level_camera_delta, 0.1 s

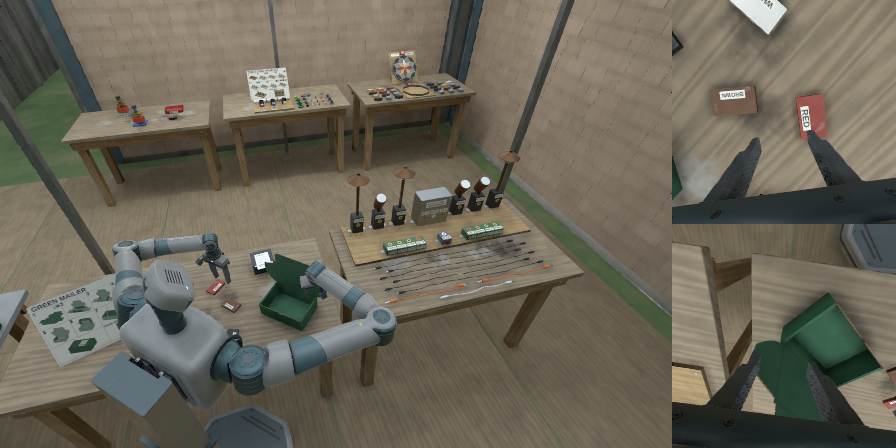R -108 1261 1015, -8 91 40, -97 2 -24, 72. L -604 1379 1186, 1 100 0, -89 1 45, 72. Base. Camera 1474, -1 65 76, 100 1 0

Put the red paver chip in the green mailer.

R543449530498466500500 L445511513500500500500 B500500500
